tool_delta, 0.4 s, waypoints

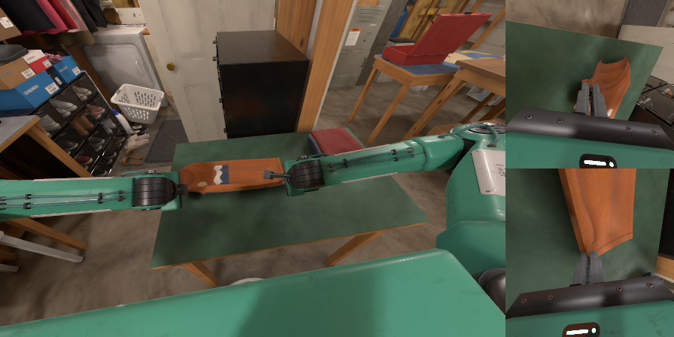R 123 510 387, -9 83 55, -12 -56 82, 4. L -254 507 338, -7 82 56, -11 -57 82, 4. Base. Head -9 49. Camera 553, 0 75 66, 100 0 0

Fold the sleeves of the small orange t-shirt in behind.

R500477501492500500496 L500477501492500500496 E500500
